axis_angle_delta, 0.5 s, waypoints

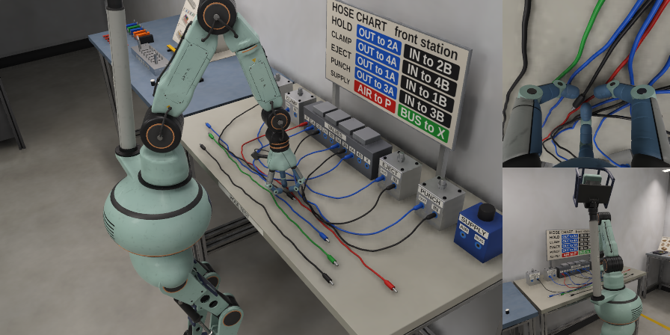R 282 -183 14, 2 -13 -99, 100 8 1, 24, tips 0 -20 133, 18 10 133, -17 10 133. Base. Camera -400 -1325 1004, 37 74 -56, 87 -48 -7

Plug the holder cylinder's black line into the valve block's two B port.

position: 0.0 0.0 -1.3; rotation: 0.22 -0.97 -0.12 0.1; thumb: 0.0 0.0 0.0; index: 0.0 0.0 0.0; middle: -0.1 0.1 0.0
base: 0.0 0.0 0.0
